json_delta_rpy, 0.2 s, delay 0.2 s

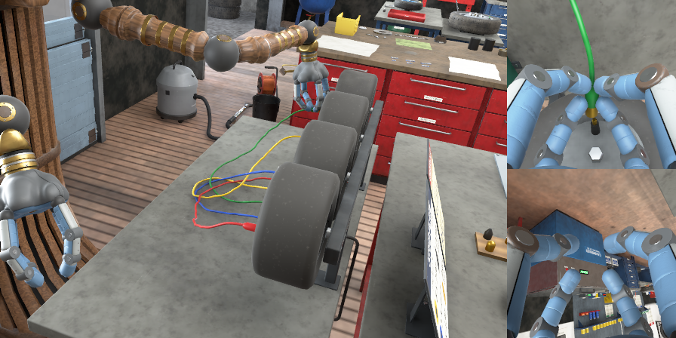R 571 -561 253, 53 -33 -78, 85 16 51, 47, tips 0 -33 179, 33 0 179, 0 33 179, -33 0 179. L 769 632 210, 24 -2 -97, -64 74 -17, 18, tips 0 18 173, 17 3 173, 0 -20 175, -20 1 175. Base. Camera 1064 -1056 829, -25 84 -47, 94 34 10

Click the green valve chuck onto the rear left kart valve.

{"left": {"position": {"x": 11.0, "y": -0.1, "z": -1.4}, "rotation": {"roll": 0.3, "pitch": 1.0, "yaw": 2.2}, "grip": 0.01, "index": {"index_x": -5.6, "index_y": -1.8, "index_z": -3.9}, "middle": {"middle_x": 9.1, "middle_y": -3.1, "middle_z": 2.0}, "ring": {"ring_x": -1.9, "ring_y": 8.9, "ring_z": 2.0}}}
